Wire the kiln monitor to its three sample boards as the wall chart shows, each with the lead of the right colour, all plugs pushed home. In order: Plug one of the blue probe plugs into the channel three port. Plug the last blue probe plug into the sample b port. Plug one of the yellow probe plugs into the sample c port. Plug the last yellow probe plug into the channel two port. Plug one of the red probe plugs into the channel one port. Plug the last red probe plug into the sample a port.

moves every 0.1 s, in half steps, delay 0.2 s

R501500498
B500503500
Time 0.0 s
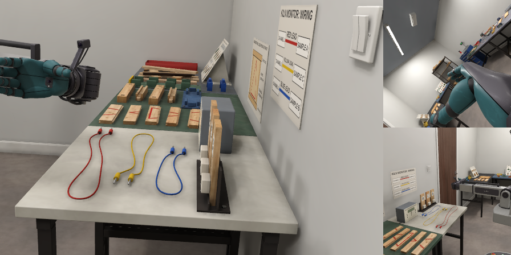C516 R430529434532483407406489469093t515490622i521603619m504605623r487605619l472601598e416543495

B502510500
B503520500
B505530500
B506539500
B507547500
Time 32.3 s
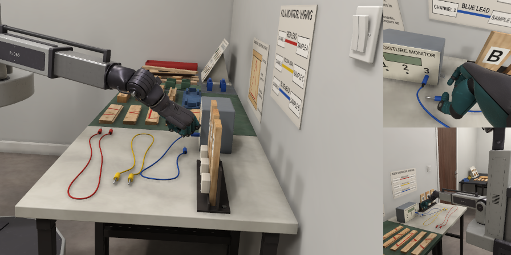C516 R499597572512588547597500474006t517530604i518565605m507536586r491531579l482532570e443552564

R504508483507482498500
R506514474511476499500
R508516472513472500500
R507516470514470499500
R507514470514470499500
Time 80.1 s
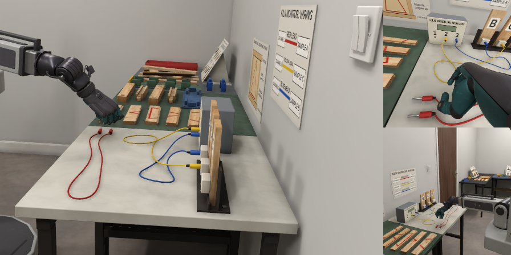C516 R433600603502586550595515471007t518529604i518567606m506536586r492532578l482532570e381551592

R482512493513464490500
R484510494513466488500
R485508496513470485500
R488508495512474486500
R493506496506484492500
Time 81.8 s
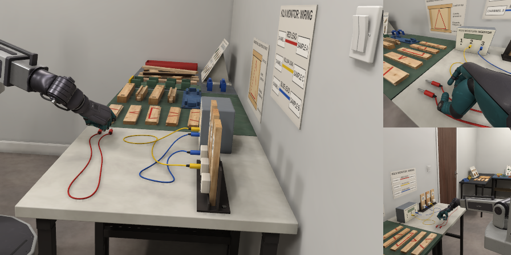C516 R425603602489579560599500517007t518529604i518567606m506536586r492532578l482532570e383560576

R487528544486510498500
R486534551483510499500
R488540545484510497500
R493540530488506498500
R496534517493504499500
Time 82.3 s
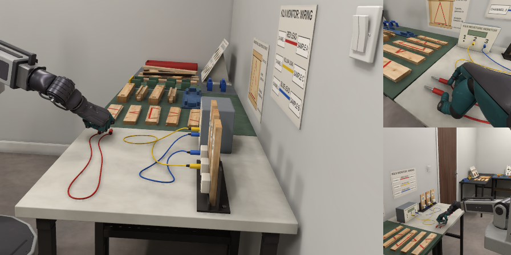C516 R423609611494585552599500511007t518529604i518567606m506536586r492532578l482532570e377562587

R499526507
hold
hold
hold
R500506500t500503500i500498500
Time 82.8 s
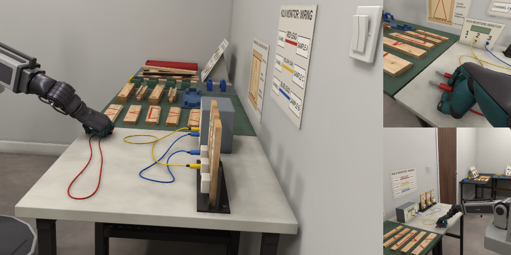C516 R422615615496587549600499508007t518529604i518566605m506536586r492532578l482532570e375566593

Rt500505500i501496500
hold
Ri500496500
Ri500496499
Rt499501500i500496499
Rt499502500i500501500
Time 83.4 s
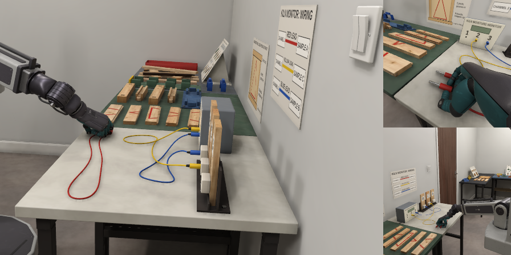C516 R422616615496587548600500508000t518534604i519562604m506536586r492532578l482532570e375566594

Rt499501499i500497499r500499499
Rt499504498i501494497m500499497r500499496l501499497
Rt500507497i502491496m500498496
R501504498t500508497i502492496m500498496r500499496l502499496
Ri501492496m500498496r500499496l502500496
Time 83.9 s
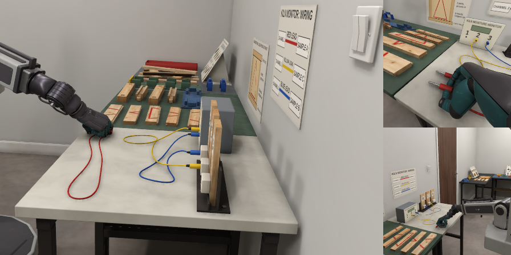C516 R422616615496588548600500508000t518535603i519560604m506536586r492531578l482532570e375566594

Ri501492496m500498496r500499496l502500496
Rm501499496r500499496l501499496
Rt500508496m501499496r500499496l501499496
Rm500499496r500499496l500499496
Rm500499496r500499496
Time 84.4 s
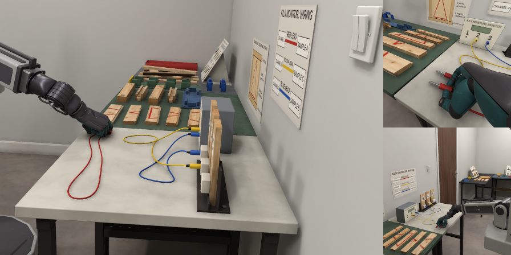C516 R422616615496587548600500508000t519536604i519559604m507533579r492530572l484531563e375566594

Rm500499496r500499496l500500498
Rm500500496r500499496l500501498
hold
Rm500501498r500500497
R501496498
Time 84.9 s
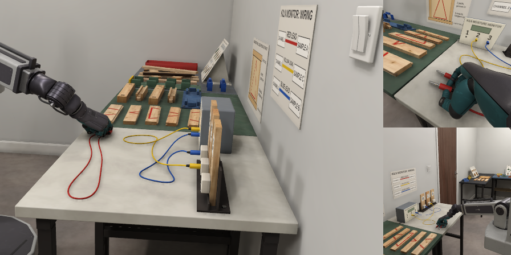C516 R422616615496587548600500508000t519536604i519559604m507532573r492528567l483530558e375567594

R501484498500500503500
R503468500502502507500t500506497i501493496m500500498r500501497
R510452501503506515500t500504498i501495497m500500499
R516442500502512525500i501495498m500500501r500501498l501500502
R526440501498516533500i501494497
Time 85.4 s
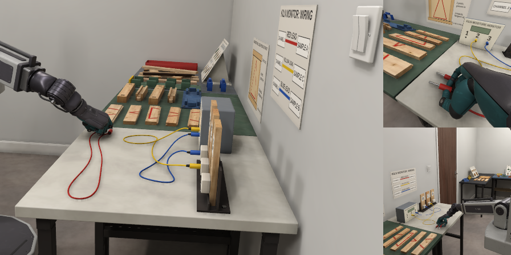C516 R422613615495587549600502508000t518536604i519559604m507532571r492528565l483531557e375564594

R537444503497518534500t500505497i501493496m500500501l501500501
R543452505496520533500t500506497i501492496m500500499
R546458505493522530500t500507496i502492495
R546462505491524529500t500508496i502491495
R546466505491526526500
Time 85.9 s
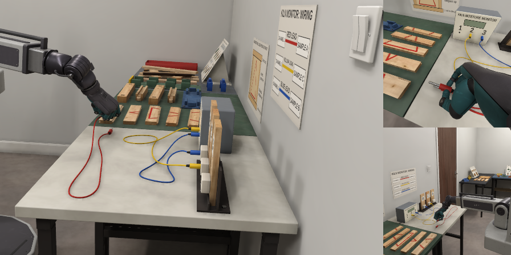C516 R429598615479584550596528493000t518536604i519559604m507532571r492529565l483531557e388547597

R547472503489530522500
R549474505486530520500
R550478506486532517500t501508495r499500498
R549482507486532514500
R547488506485534511500
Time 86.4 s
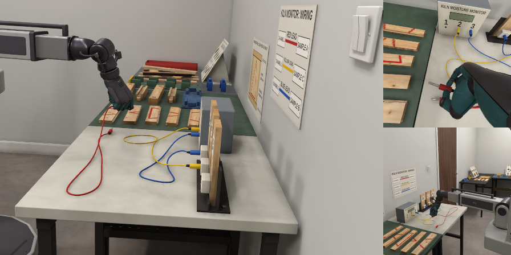C516 R440589617472583548582547467000t517536604i519559604m507532570r492529565l483531557e406536604

R549490505484534510500
R549494505484534507500
R550500506483534504500
R547506506483534501500
R546510508483534499500
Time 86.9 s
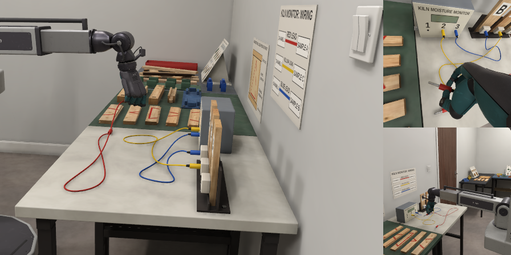C516 R453586618477587545562548438000t518536604i519559604m507532570r492529564l483531557e420531613

R547514506481534494500
R547518506481534492500
R543520505481534489500
R542524506482532487500
R543526505482530484500
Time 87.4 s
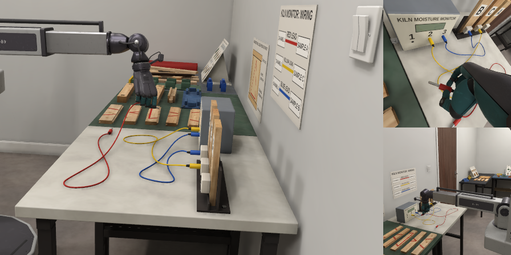C516 R466589619492593535540535415000t518536604i519559604m507532570r492529564l483531557e431533625

R543526505483530480500t501507496i501493496
R543528505483528477500t501508495i501492495
R542528506484526476500
R543528505485524474500i501492496
R543528505486522470500
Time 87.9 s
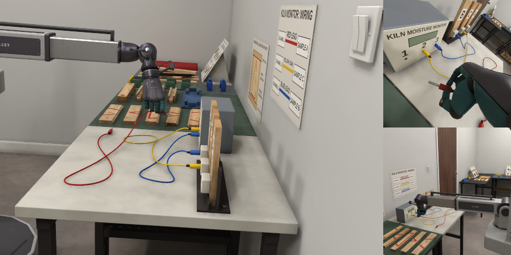C516 R478596621513597519518517403000t518536604i519559604m507532570r492529564l483531557e438542636

R543528505487520468500
R540526502491516471500
R533522502493512478500
R523514498496508486500
R511506499498504493500t501505497i501495498
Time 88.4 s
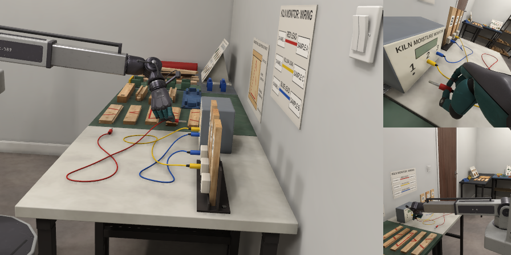C516 R490603622539592503501502400000t518536604i519559604m507532570r492529564l483531557e442555645

Rt501504497i501497498m500500501r500500499l500500501
Rm500500502l500500502
R500500497m500500503r500501500l501500503
Rt500503498i500495498
hold
